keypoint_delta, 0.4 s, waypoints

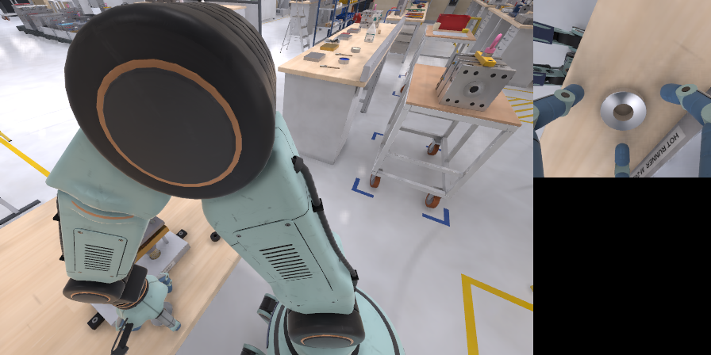R -259 585 126, -1 100 0, -86 0 50, 89, tips 0 -53 146, 46 26 146, -45 26 146. Base. Head -66 45. Camera 1467, 0 70 71, 100 0 0

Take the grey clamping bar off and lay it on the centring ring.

R488342514505501499492498506t500496500i503502500m496502500 B500500500
